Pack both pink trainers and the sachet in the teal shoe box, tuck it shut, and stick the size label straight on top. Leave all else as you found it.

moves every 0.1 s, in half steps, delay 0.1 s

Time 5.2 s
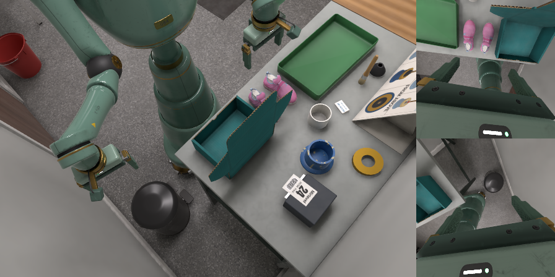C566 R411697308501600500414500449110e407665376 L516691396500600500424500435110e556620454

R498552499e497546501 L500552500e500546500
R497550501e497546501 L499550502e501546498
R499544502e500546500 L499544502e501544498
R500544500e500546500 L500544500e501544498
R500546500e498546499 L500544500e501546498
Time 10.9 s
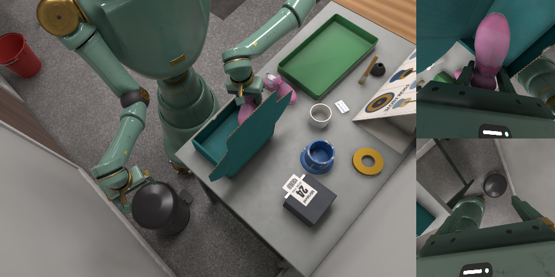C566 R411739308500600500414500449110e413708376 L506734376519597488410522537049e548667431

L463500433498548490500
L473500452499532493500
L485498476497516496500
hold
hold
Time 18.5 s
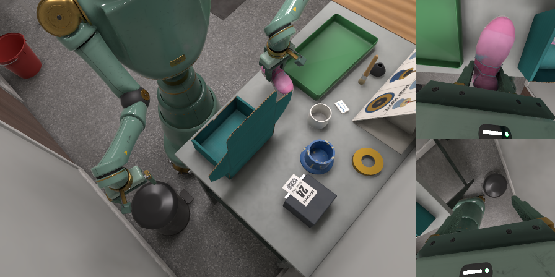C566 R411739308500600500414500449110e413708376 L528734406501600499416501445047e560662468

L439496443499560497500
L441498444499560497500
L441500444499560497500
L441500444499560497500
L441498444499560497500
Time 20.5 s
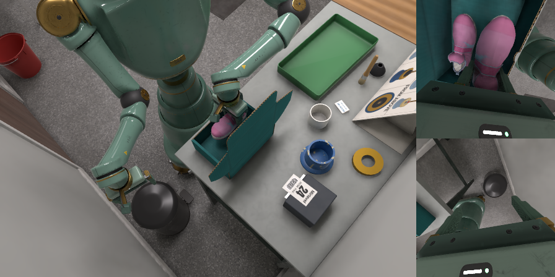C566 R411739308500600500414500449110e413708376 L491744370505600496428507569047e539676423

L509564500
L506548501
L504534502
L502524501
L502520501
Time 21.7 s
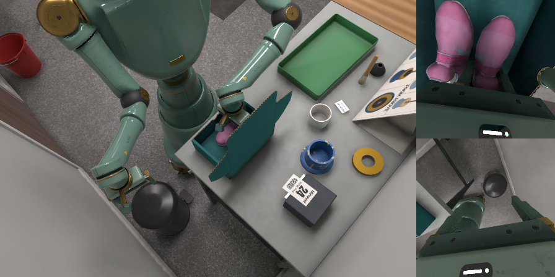C566 R411739308500600500414500449110e413708376 L494760370505600495429507570047e535686426

hold
hold
hold
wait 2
L499470502
L498440504
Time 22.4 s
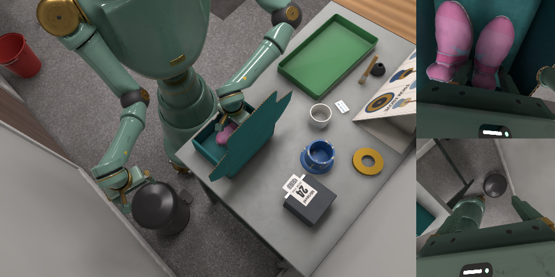C566 R411739308500600500414500449110e413708376 L494760370505600495429507570059e535686426

L497420505500498500500
L500416509502494501500
L512426520499484502500
L531442535496472503500
L553466553495456504500
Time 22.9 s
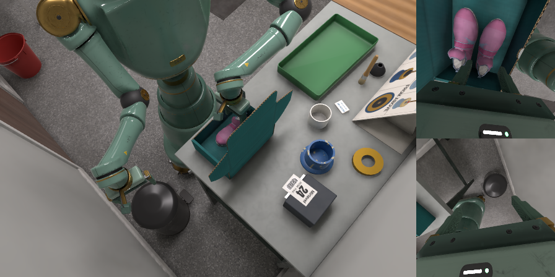C566 R411739308500600500414500449110e413708376 L494742372505600494425507566059e542676426

L570486564495444504500
L578498566493438505500
L581500565493438505500
L589500558493440505500
L597502549493446505500
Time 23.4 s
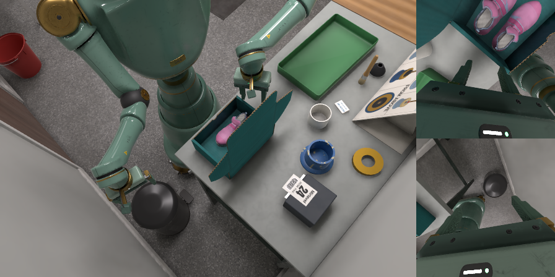C566 R411739308500600500414500449110e413708376 L512737388504599490403506523059e555670448

L602506533495456504500
L608506518496464503500
L612508507496470503500
L609508499497478501500
L611508495497480501500
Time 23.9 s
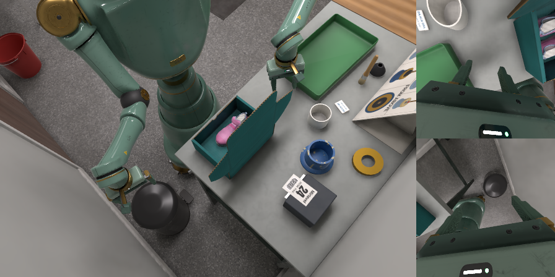C566 R411739308500600500414500449110e413708376 L540739395505599487401503483059e560665468

L610508492497480501500
L610508492497482501500
L608508492497482501500
L608508492496482500500
L604508491496482500500
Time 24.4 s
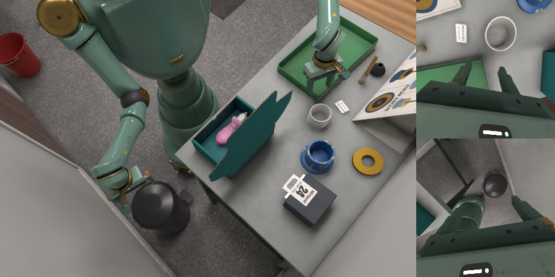C566 R411739308500600500414500449110e413708376 L570741394506599486406500466059e560664470

L584506495498484499500
L556504496498490499500
L529500497
hold
L498498499501500498500
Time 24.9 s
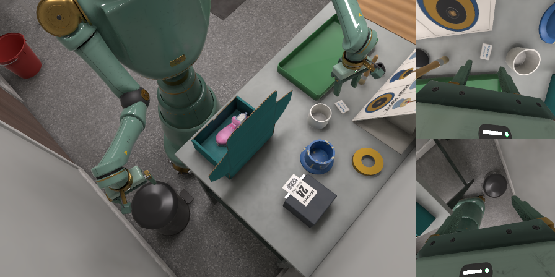C566 R411739308500600500414500449110e413708376 L589742393507599484411499455059e559666465

hold
hold
L502520496500500500497
L505540491
L506552489
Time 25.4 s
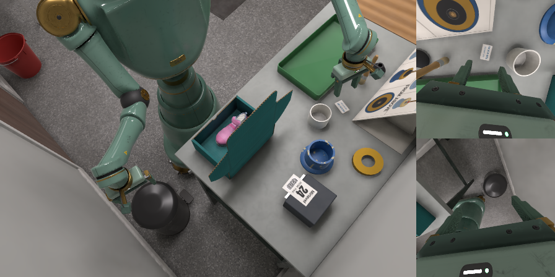C566 R411739308500600500414500449110e413708376 L589744392507599485411499455056e559667464

L507554488
L507558488
L507554488499500497500
L506546489
L504532493
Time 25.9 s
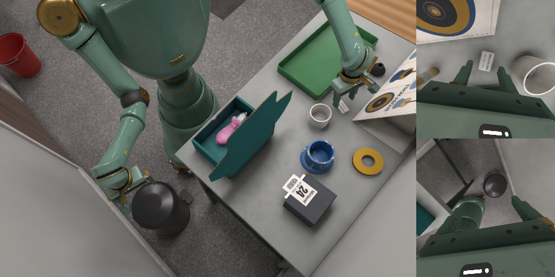C566 R411739308500600500414500449110e413708376 L591759389507599485411500455056e555675455

L502516496
hold
hold
hold
hold
L500500500
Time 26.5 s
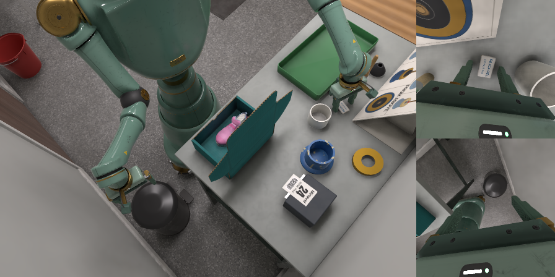C566 R411739308500600500414500449110e413708376 L591763388508598485411500455056e553678452

L500504500
L498508499
L497510501
L499510502
L500500500
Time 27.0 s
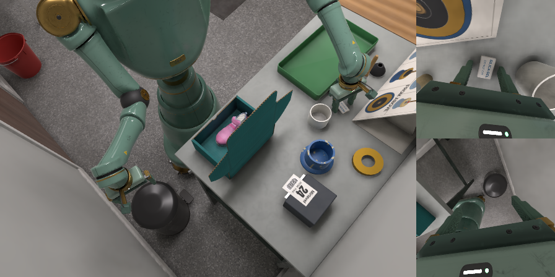C566 R411739308500600500414500449110e413708376 L591764388508598484411500455056e553678451

hold
hold
hold
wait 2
L499498502500500500464
hold
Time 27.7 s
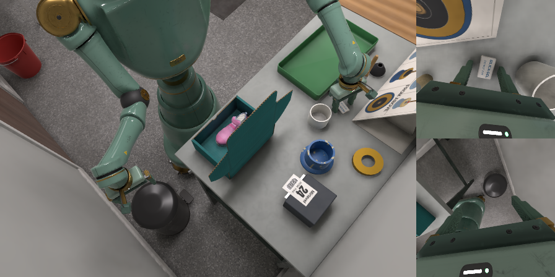C566 R411739308500600500414500449110e413708376 L592764388508598485411500455056e553678451

L500498500
hold
hold
hold
L499498502500500500490
hold
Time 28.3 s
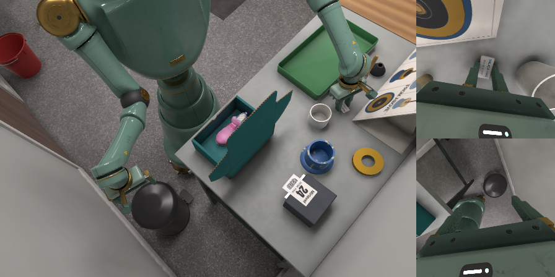C566 R411739308500600500414500449110e413708376 L592764388508598485411500455027e553678451

hold
hold
L497466505
L495432509
L494406515
L489396517
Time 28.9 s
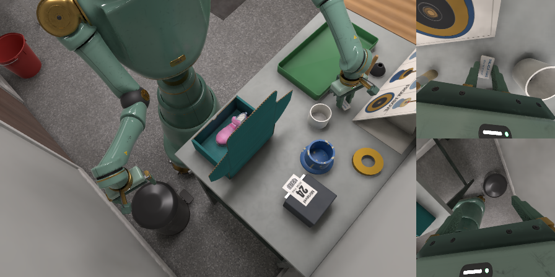C566 R411739308500600500414500449110e413708376 L591757389508598484411501455027e555675456

L475398514499506502500
L455412508499512502500
L426440499500520500500
L402462493502526501500
L389472491502530501500
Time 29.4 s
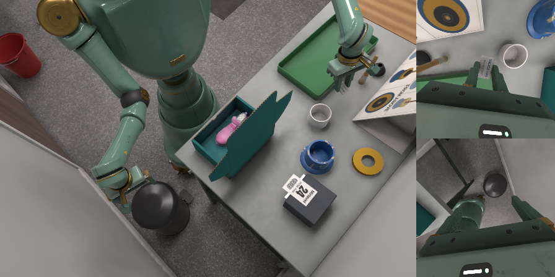C566 R411739308500600500414500449110e413708376 L581734391507598483407500462027e560664468

L387474491500530500500
L385476491500530500500
L385476491501532498500e502492483
L384476489501532498500
L384476489500530500500
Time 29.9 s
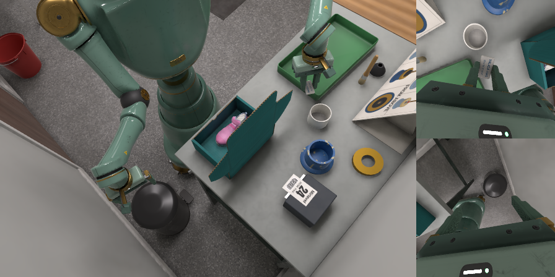C566 R411739308500600500414500449110e413708376 L552728388504598482401502489027e560662469

L386476490500530500500
L387478491500532500500
L388482484500532500500
L390486474500532500500
L395496458501532498500
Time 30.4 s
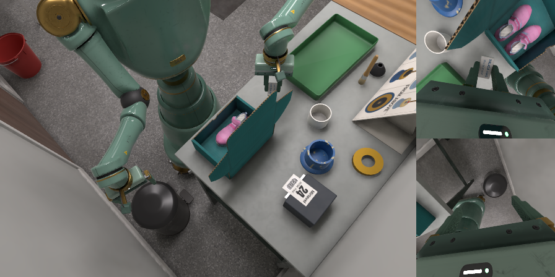C566 R411739308500600500414500449110e413708376 L522722384499598481401503517027e559663456

L403508444501534498500
L412518431500534500500
L423524423498532499500
L427530419498530499500
L431532416498530499500
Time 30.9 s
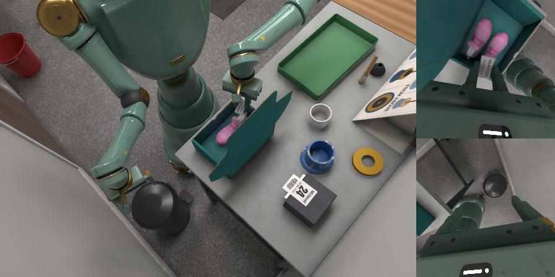C566 R411739308500600500414500449110e413708376 L497725369495598483411503546027e548669431

L432530414498530499500
L435528418496528498500
L448524436496522500500
L464518456497516501500
L484508478
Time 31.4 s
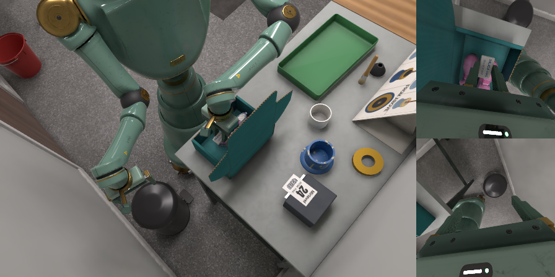C566 R411739308500600500414500449110e413708376 L479733348492598484426504567027e529675412

L497502492
hold
hold
hold
hold
L500524500
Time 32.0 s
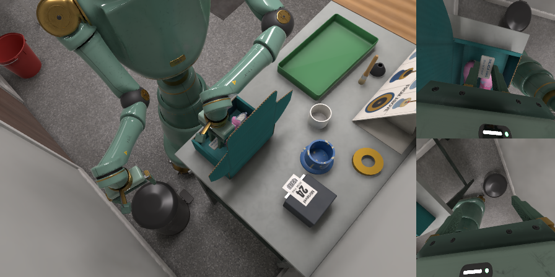C566 R411739308500600500414500449110e413708376 L477734345491598484428505569027e526675410

L501552498
L499572497
L500576496498502499500
L499576497
L501568498498500499500
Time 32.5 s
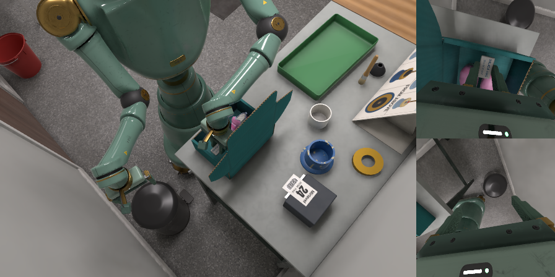C566 R411739308500600500414500449110e413708376 L478748344491598485429505570027e522682412

L501552498
L498536499
L498526499
L500522500
L500512500
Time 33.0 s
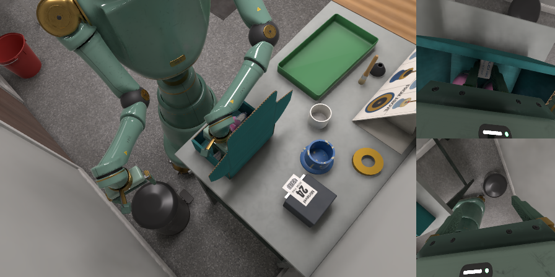C566 R411739308500600500414500449110e413708376 L478761344492598484429505570027e517688413

L499504502
hold
hold
L500498500500500500514
L500498500500500500513
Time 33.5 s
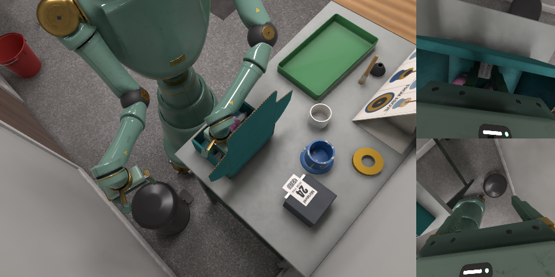C566 R411739308500600500414500449110e413708376 L478763344492598484429505570027e516689413

hold
hold
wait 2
L501472503
L500440504
L500418504
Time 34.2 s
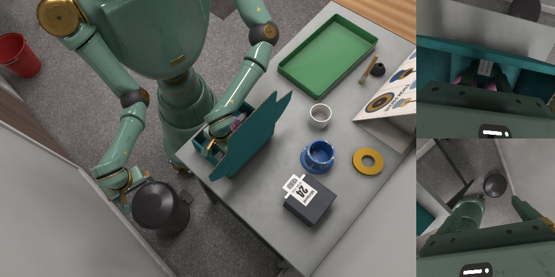C566 R411739308500600500414500449110e413708376 L478761344492598484429505570040e517688413

L499408506
L499406511
L500408521
L502414544
L506424566
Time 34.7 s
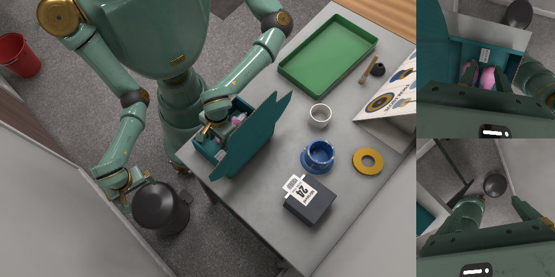C566 R411739308500600500414500449110e413708376 L477735347492598483429506570040e526678412

L507434581503498499500
L505442584
L504456570503500499500
L502470548
L501484523
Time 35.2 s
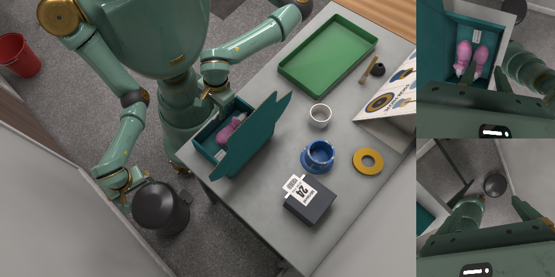C566 R411739308500600500414500449110e413708376 L479721365492598483428506569040e539669419

hold
hold
L499500502
B499500501
B492500511
